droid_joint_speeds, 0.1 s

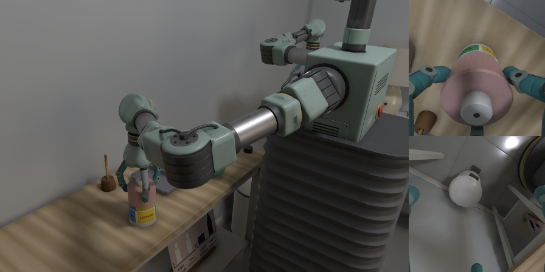R joints 86 9 76 104 42 132 -71, 327 -560 229, 0 0 -100, 0 100 0, 142, tips 0 -82 147, 71 41 147, -71 41 147. L joints 49 74 -52 108 -136 111 142, 403 445 106, 0 -1 -100, -84 54 0, 70, tips 0 43 146, 37 -22 146, -38 -22 146. Torso joints 367. Base. Camera -203 1010 657, 52 -74 -42, -81 -59 4

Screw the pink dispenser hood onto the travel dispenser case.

[0.00, 0.00, 0.00, 0.00, 0.00, 0.00, 0.00, 0.00, 0.000, 0.000, 0.000, 0.000, 0.000, 0.000, 0.000, 0.000, 0.000, -0.01, -0.01, 0.00, 0.00, -0.01, -0.01, 0.01, 0.61, 0.000, 0.000, 0.000, 0.000, 0.000, 0.000, 0.000, 0.000, 0.000, 0.000, 0.000, 0.000, 0.00]
